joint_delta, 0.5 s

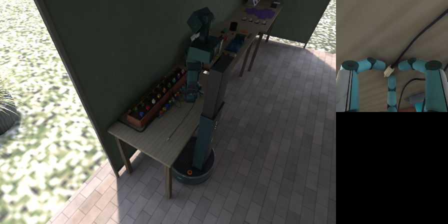R joints 62 -2 99 -40 -94 -87, 160 -302 822, 4 -10 -99, 92 40 0, 33, tips 0 -25 137, 21 12 136, -21 12 136. Torso joints 762. Base. Camera -397 1081 2154, 37 -57 -73, -85 -53 -1

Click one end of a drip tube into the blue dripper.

R500500496500504503491t500506500i496498500m504498500 B500500500
